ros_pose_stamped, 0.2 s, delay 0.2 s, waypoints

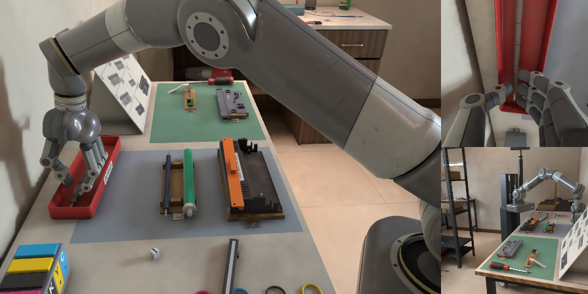R 775 -59 51, 7 9 -99, -91 -40 -10, 9, tips 0 -16 175, 30 16 178, 0 16 178, -30 16 178. Camera 219 455 547, 32 -80 -51, -92 -38 2
pose: {position: {x: 0.7751, y: -0.0585, z: 0.0511}, orientation: {x: -0.836, y: 0.546, z: -0.006, w: 0.057}}
gripper: {position: 0.0089}
thumb: {thumb_x: 0.0000, thumb_y: -0.0163, thumb_z: 0.1747}
index: {index_x: 0.0303, index_y: 0.0158, index_z: 0.1776}
middle: {middle_x: 0.0000, middle_y: 0.0159, middle_z: 0.1775}
ring: {ring_x: -0.0303, ring_y: 0.0160, ring_z: 0.1775}

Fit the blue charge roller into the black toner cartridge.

pose: {position: {x: 0.7661, y: -0.0619, z: 0.0761}, orientation: {x: -0.836, y: 0.546, z: -0.005, w: 0.057}}
gripper: {position: 0.0135}
thumb: {thumb_x: 0.0000, thumb_y: -0.0191, thumb_z: 0.1749}
index: {index_x: 0.0303, index_y: 0.0178, index_z: 0.1776}
middle: {middle_x: 0.0000, middle_y: 0.0179, middle_z: 0.1776}
ring: {ring_x: -0.0303, ring_y: 0.0180, ring_z: 0.1775}
